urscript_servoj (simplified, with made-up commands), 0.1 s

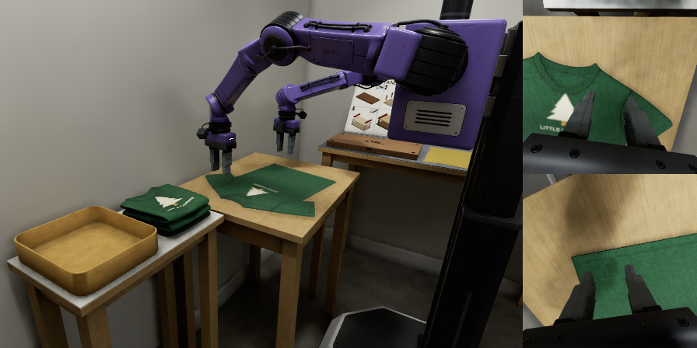R joints 81 42 80 84 -69 -88 -9, 552 -216 805, 0 0 -100, -98 19 0, 42. L joints 103 1 27 55 -15 -64 -57, 620 123 805, -1 0 -100, 98 -18 -1, 42. Torso joints 736. Base. Camera 27 920 1149, 46 -82 -34, -87 -50 4
right: servoj([1.4152, 0.7253, 1.3984, 1.4704, -1.2115, -1.5371, -0.1618])
right: rq_move(141)
left: servoj([1.7904, 0.0107, 0.4668, 0.9549, -0.2683, -1.1167, -0.9888])
left: rq_move(141)
set_torso([0.736])
set_base([0.000, 0.000, 0.0000])

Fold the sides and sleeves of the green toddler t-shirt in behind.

right: servoj([1.3704, 0.6922, 1.3829, 1.4109, -1.2569, -1.4699, -0.2081])
left: servoj([1.7151, -0.0065, 0.4576, 0.8933, -0.2822, -1.0896, -1.0113])
set_base([0.000, 0.000, -0.0001])
